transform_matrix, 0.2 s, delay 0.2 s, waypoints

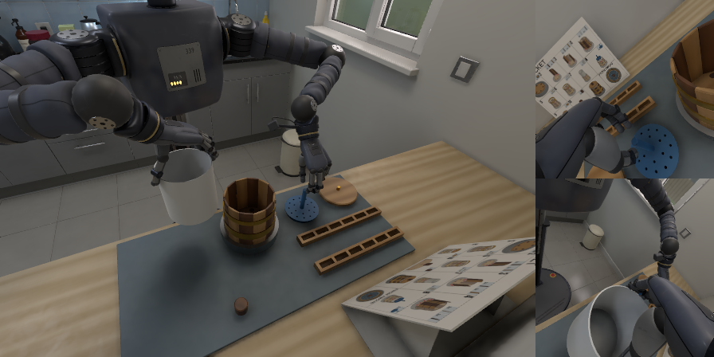R 402 -149 1172, -1 4 -100, -24 97 4, 96, tips 15 -26 115, 22 110 123, 4 108 124, -12 104 122, -28 101 104. L 502 168 1014, 0 0 -100, -96 28 0, 31, tips 15 -24 125, 23 -70 126, 6 -71 125, -10 -40 66, -21 -39 59. Base. Camera 843 -290 1530, -56 49 -67, 63 78 5
right matrix: -0.971 -0.241 -0.009 0.402 -0.241 0.970 0.036 -0.149 0.000 0.038 -0.999 1.172; gripper: 0.096; thumb: 0.015 -0.026 0.115; index: 0.022 0.110 0.123; middle: 0.004 0.108 0.124; ring: -0.012 0.104 0.122; little: -0.028 0.101 0.104
left matrix: -0.279 -0.960 -0.002 0.502 -0.960 0.279 -0.003 0.168 0.003 0.001 -1.000 1.014; gripper: 0.031; thumb: 0.015 -0.024 0.125; index: 0.023 -0.070 0.126; middle: 0.006 -0.071 0.125; ring: -0.010 -0.040 0.066; little: -0.021 -0.039 0.059
base: 0.000 0.000 0.000

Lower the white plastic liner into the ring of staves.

right matrix: -0.970 -0.241 -0.011 0.435 -0.241 0.970 0.037 -0.060 0.002 0.039 -0.999 1.202; thumb: 0.014 -0.015 0.120; index: 0.021 0.095 0.126; middle: 0.004 0.102 0.125; ring: -0.012 0.101 0.123; little: -0.028 0.102 0.104
left matrix: -0.279 -0.960 -0.002 0.503 -0.960 0.279 -0.004 0.169 0.004 0.001 -1.000 1.014; gripper: 0.018; thumb: 0.016 -0.035 0.122; index: 0.023 -0.063 0.124; middle: 0.006 -0.065 0.124; ring: -0.010 -0.040 0.064; little: -0.021 -0.039 0.057
base: 0.000 0.000 -0.001
